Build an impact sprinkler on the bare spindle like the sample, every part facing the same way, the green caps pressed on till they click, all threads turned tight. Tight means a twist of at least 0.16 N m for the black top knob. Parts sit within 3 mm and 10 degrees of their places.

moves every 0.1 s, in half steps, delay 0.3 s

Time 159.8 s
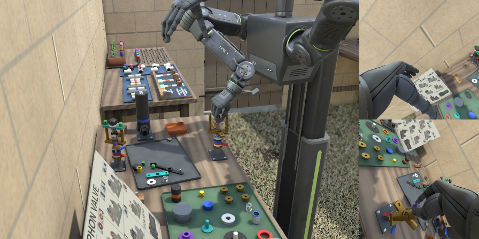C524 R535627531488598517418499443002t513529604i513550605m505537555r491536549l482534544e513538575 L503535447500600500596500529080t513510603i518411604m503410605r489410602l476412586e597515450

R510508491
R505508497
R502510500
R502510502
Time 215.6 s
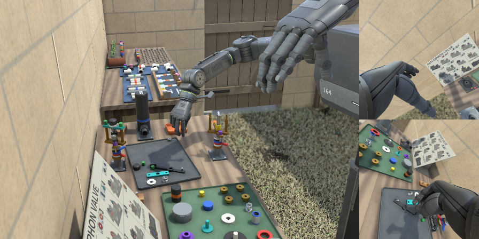C524 R499633516491600505453500412007t513531605i521549606m505552606r492534553l482533548e567572583 L539534357500600500596500529080t513510603i518411604m503410605r489410602l476412586e632515358

R494520489492584499500r500500501l500500501
R493522491494584499500
R493520491492584499500
R493520493492586499500
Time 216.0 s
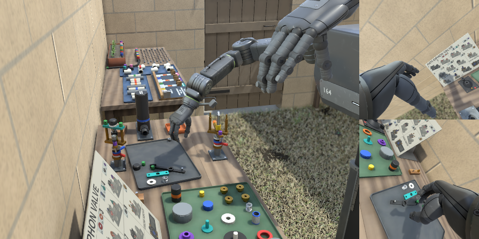C524 R498637515497600506419501441030t513518604i520561605m505560605r492534555l482533550e566575582 L539534357500600500596500529080t513510603i518411604m503410605r489410602l476412586e632515358

R493520491492586501500
R495522491494584501500e472542453
R495522491493584503500e470542448
R497522491494582501500e465528445
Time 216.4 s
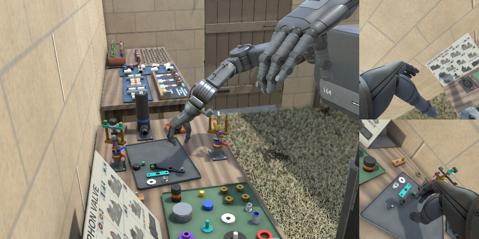C524 R497640513500600502401501484030t513518604i520561605m505560605r492534555l482533550e564580578 L539534357500600500596500529080t513510603i518411604m503410605r489410602l476412586e632515358

R498520489494578501500e445482444
R498520489495574503500e423430438
R495520493497574504500e411396426
R494518499497578506500e414392410
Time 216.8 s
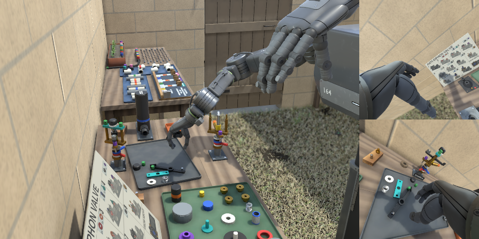C524 R496645511500600497407501536030t513518604i520561605m505560605r492534555l482533550e558586569 L539534356500600500596500529080t513510603i518411604m503410605r489410602l476412586e632515358

R493516503497584506500e426408398
R493516503497586506500e441428395
R494516499499586506500e453454393
R495518495499584506500e464468392
